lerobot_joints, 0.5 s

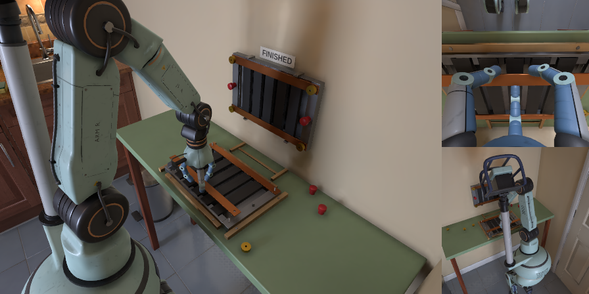R joints -10 1 137 -3 32 -47, 291 55 56, 2 0 -100, 50 86 1, 44, tips 0 -36 146, 30 16 146, -17 10 147. Torso joints 252. Base. Camera -67 -503 677, 50 63 -59, 78 -63 -2
{"j1.pos": -10.5, "j2.pos": 1.2, "j3.pos": 137.2, "j4.pos": -3.4, "j5.pos": 31.6, "j6.pos": -46.6, "grip.pos": 31, "thumb_x.pos": 0.0, "thumb_y.pos": -36.2, "thumb_z.pos": 146.0, "index_x.pos": 30.4, "index_y.pos": 15.6, "index_z.pos": 145.9, "middle_x.pos": -17.4, "middle_y.pos": 9.7, "middle_z.pos": 147.3, "t1.pos": 252.3, "forward.pos": 0.0, "left.pos": 0.0, "turn_left.pos": 0.0}

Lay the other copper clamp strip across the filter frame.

{"j1.pos": -10.6, "j2.pos": 0.0, "j3.pos": 140.8, "j4.pos": -3.7, "j5.pos": 29.3, "j6.pos": -46.7, "grip.pos": 21, "thumb_x.pos": 0.0, "thumb_y.pos": -34.1, "thumb_z.pos": 145.8, "index_x.pos": 26.2, "index_y.pos": 15.1, "index_z.pos": 145.0, "middle_x.pos": -10.1, "middle_y.pos": 4.9, "middle_z.pos": 143.6, "t1.pos": 252.4, "forward.pos": 0.1, "left.pos": 0.0, "turn_left.pos": 0.0}
